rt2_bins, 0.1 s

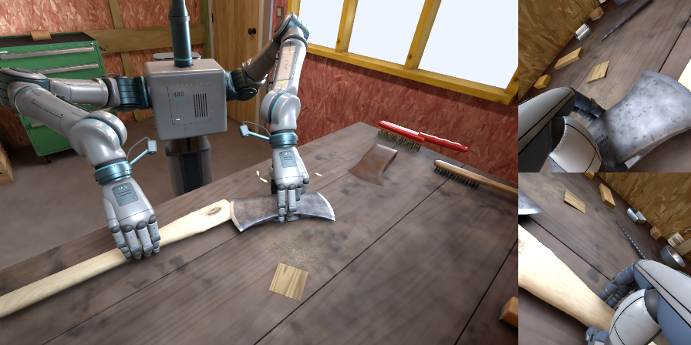R 645 -191 992, 0 0 -100, 96 28 0, 37, tips 15 21 122, 21 74 123, 4 73 123, -12 71 120, -28 71 108. L 636 105 996, -2 -1 -100, -99 15 1, 65, tips 16 -12 122, 23 -94 122, 6 -90 123, -9 -30 72, -17 -31 63. Camera 1084 -144 1437, -76 33 -57, 37 93 4

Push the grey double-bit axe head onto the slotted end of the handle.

0 128 128 128 128 128 128 194 128 128 128 128 128 128 128 128 128 128 128 128 128 128 128 129 128 129 128 128 118 118 128 128 128 128 128 128 128 128 128 128 128 127 128 128 127
